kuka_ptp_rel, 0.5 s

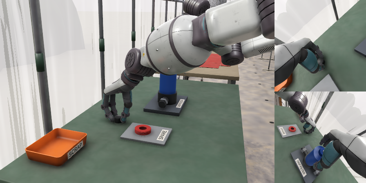R joints 94 20 -49 105 46 -93 32, 759 60 955, 0 0 -100, 87 50 0, 87, tips 22 4 153, 30 111 154, 6 112 154. L joints 132 47 -122 84 79 -32 32, 899 293 782, -1 0 -100, -96 27 1, 24, tips 21 -34 153, 34 -79 155, 8 -77 155. Torso joints 345. Base. Camera 556 1124 1171, 29 -91 -31, -95 -31 1

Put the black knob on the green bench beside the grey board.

R: PTP_REL {A1 -0.80, A2 0.76, A3 -1.20, A4 0.07, A5 -0.50, A6 1.73, A7 0.28}
R: GRIP(84.6)
R: SET_thumb({thumb_x 0.0, thumb_y -1.0, thumb_z 0.0})
R: SET_index({index_x -0.1, index_y -0.3, index_z 0.0})
R: SET_middle({middle_x 0.0, middle_y -0.1, middle_z 0.0})
L: PTP_REL {A1 0.15, A2 0.05, A3 0.03, A4 0.09, A5 0.04, A6 -0.12, A7 -0.02}
L: GRIP(36.0)
L: SET_thumb({thumb_x -0.3, thumb_y 8.7, thumb_z -0.3})
L: SET_index({index_x -0.7, index_y -8.4, index_z -0.7})
L: SET_middle({middle_x 0.0, middle_y -11.7, middle_z -0.8})
SET_torso({t1 -0.9})
